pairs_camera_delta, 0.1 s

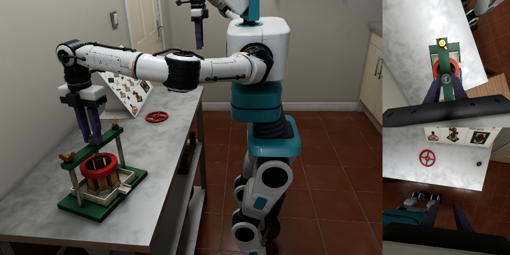R 41 -387 1466, 7 88 46, 16 -47 87, 44. L -295 34 934, 7 88 46, 91 13 -39, 30. Base. Camera 641, -7 -88 -46

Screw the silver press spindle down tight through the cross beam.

R: position x=+0 y=+0 z=+0 | L: position x=+1 y=-1 z=+0 rotation rx=+0.3 ry=+3.3 rz=+1.7 grip=+14 | base forward=+0 left=+0 turn_left=+0.0
